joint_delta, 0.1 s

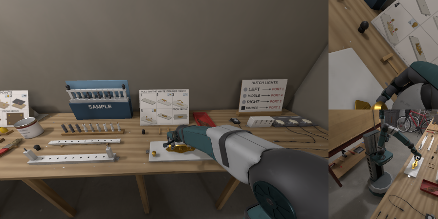R joints -28 7 120 16 0, 496 244 904, 0 0 -100, 89 46 0, 11, tips 12 28 125, 17 63 125, 6 45 69. Torso joints 476. Base. Head 12 31. Camera 28 191 1451, 84 17 -52, 20 -98 0

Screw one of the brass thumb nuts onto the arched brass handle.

R500500499501500499t503498499i498503500m500500499 B500500500 E500501
